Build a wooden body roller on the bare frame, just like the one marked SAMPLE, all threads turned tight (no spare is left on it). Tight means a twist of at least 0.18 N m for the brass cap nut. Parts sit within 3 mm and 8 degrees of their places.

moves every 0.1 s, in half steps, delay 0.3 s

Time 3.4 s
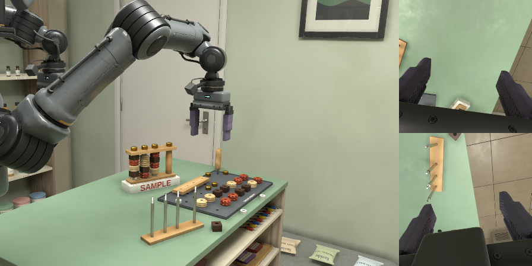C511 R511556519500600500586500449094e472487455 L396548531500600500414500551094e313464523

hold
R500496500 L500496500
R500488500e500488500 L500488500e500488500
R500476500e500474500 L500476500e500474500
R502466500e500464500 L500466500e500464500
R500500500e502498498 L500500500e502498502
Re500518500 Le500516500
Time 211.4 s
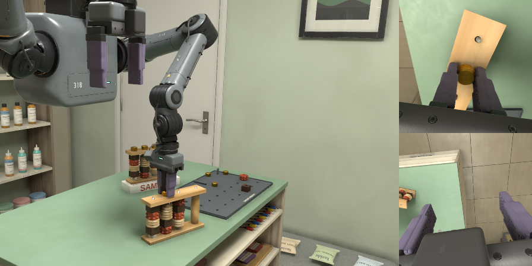C511 R467513418500600500458500409094e399443451 L480604528500600501431500572025e500480576

L500500498500608500500
L500500500500600500500
L500500500500562500500
hold
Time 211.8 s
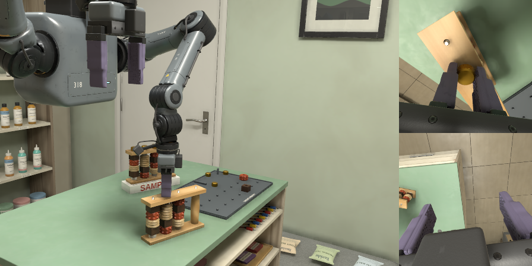C511 R467513418500600500458500409094e399443451 L480604528500600500507500600025e499478574

hold
hold
L500500500500500500510
L500500500500500500508
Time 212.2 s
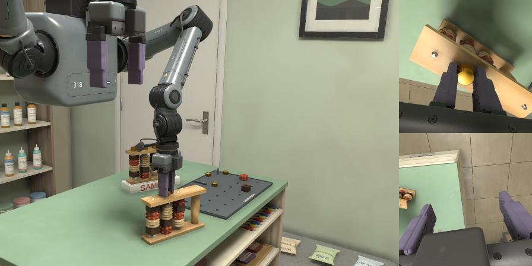C511 R467513418500600500458500409094e399443451 L480604528500600500543500590025e496475572

hold
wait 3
L500500500500490500500
L500498500500476500500
L500498500500450500500
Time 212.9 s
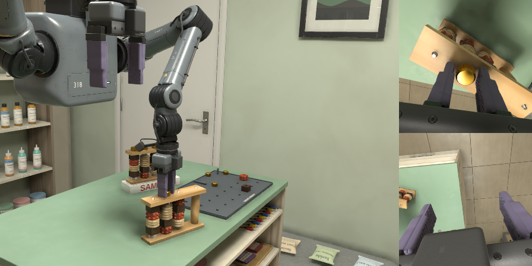C511 R467513418500600500458500409094e399443451 L480604528500600500543500590033e496475572

L500498500500418500500
L500500500500400500500
L500500498500394500500
L498500500500394500500
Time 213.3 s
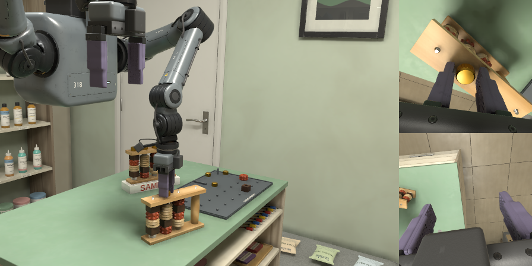C511 R467513418500600500458500409094e399443451 L480604528500600500523500597033e497476573

L500500500500394500500e516528515
L500500500500392500500
L500500500500392500500
L500502500500394500500
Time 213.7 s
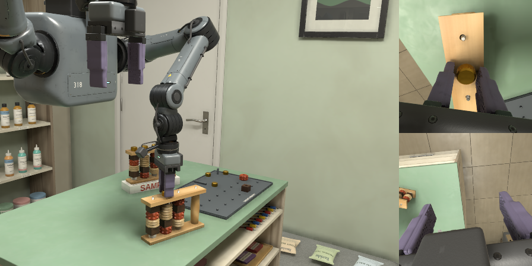C511 R467513418500600500458500409094e399443451 L480604528500600500447500585033e503483578

L500500500500394500500
L500500500500394500500e510526514
L500500500500394500500
L500500500500394500500
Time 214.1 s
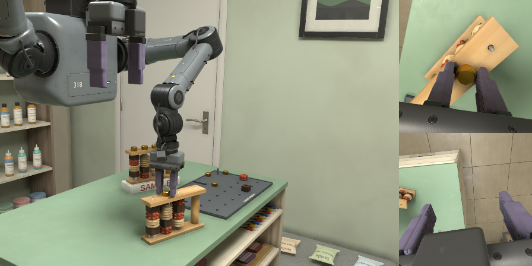C511 R467513418500600500458500409094e399443451 L480604528500600500402500519033e506490582

L500500500500394500500
L500500500502392500500
Re500500498 L500500500502394500500e503524505
L498502500500394498500
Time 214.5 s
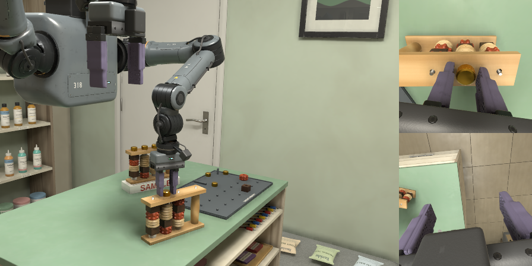C511 R467513418500600500458500409094e399443451 L480604528500600499419499441033e509497585

L500502500500394498500
L500500500500394500500e503524508
L500500500500392500500e500500500
L500500500500392500500
